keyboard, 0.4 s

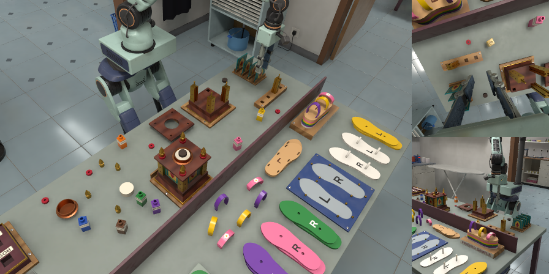R 283 759 1077, -1 100 0, -67 -1 -74, 38. Base. Camera 1746, 4 75 66, 100 -6 0

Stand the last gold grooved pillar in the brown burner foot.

> d74 f29 w42
